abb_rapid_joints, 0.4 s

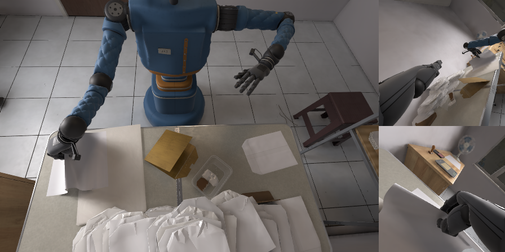R joints 78 15 -11 58 -21 -111 67, 709 -434 844, 0 0 -100, 11 -99 0, 0, tips 18 43 121, 25 59 123, 6 61 123, -14 59 121. L joints 136 102 -116 135 -70 22 158, 488 280 951, 48 -43 -77, -56 52 -64, 28, tips 57 -103 74, 33 -141 99, 6 -153 101, -22 -144 97. Torso joints 187. Camera 952 -17 1587, -43 9 -90, 7 100 6
T_ROB_R: MoveAbsJ [77.8,14.9,-10.9,58.1,-20.9,-110.7,67.4], vmax, fine, tool0;
T_ROB_R: g_MoveTo 0.0;
T_ROB_R: Set_thumb [17.8,43.4,120.7];
T_ROB_R: Set_index [24.6,58.6,123.1];
T_ROB_R: Set_middle [5.6,60.7,123.5];
T_ROB_R: Set_ring [-13.7,59.2,120.9];
T_ROB_L: MoveAbsJ [135.5,101.9,-116.1,134.8,-69.6,22.1,157.8], vmax, fine, tool0;
T_ROB_L: g_MoveTo 27.6;
T_ROB_L: Set_thumb [57.4,-103.0,73.9];
T_ROB_L: Set_index [33.1,-141.4,98.5];
T_ROB_L: Set_middle [5.6,-152.9,101.3];
T_ROB_L: Set_ring [-21.9,-144.3,96.6];
Set_torso [186.6];

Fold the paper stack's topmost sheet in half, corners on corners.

T_ROB_R: MoveAbsJ [81.4,17.2,-17.8,62.5,-22.7,-110.2,61.1], vmax, fine, tool0;
T_ROB_R: Set_thumb [17.7,47.5,119.7];
T_ROB_R: Set_index [24.6,54.4,122.3];
T_ROB_R: Set_middle [5.6,57.9,123.6];
T_ROB_R: Set_ring [-13.6,56.1,121.0];
T_ROB_L: MoveAbsJ [135.4,101.8,-116.2,134.7,-69.6,22.0,157.7], vmax, fine, tool0;
T_ROB_L: g_MoveTo 27.2;
T_ROB_L: Set_thumb [58.2,-103.2,73.9];
T_ROB_L: Set_index [33.1,-142.4,96.5];
T_ROB_L: Set_middle [5.6,-152.5,101.3];
T_ROB_L: Set_ring [-21.4,-143.8,96.9];
